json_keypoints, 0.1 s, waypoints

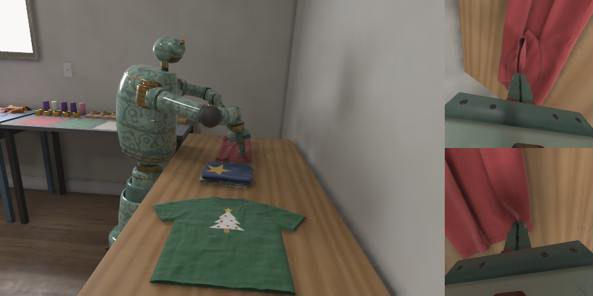R 532 -83 42, 28 0 -96, 96 -2 28, 3. L 461 214 86, 53 -1 -85, -85 0 -53, 2. Base. Camera 487 -1478 501, -4 95 -30, 100 6 5
{"right": {"points": [498.2, -83.4, 157.5, 520.6, -82.7, 39.0, 542.8, -83.2, 45.5]}, "left": {"points": [397.0, 215.1, 187.2, 451.7, 213.9, 79.8, 470.2, 213.9, 91.5]}, "base": [0.0, 0.0, 0.000]}

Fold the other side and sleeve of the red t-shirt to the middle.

{"right": {"points": [492.5, -83.8, 151.9, 516.6, -83.1, 34.0, 535.9, -83.5, 39.6]}, "left": {"points": [385.4, 215.4, 170.2, 438.3, 214.5, 62.0, 455.4, 214.5, 72.2]}, "base": [0.1, 0.0, 0.000]}
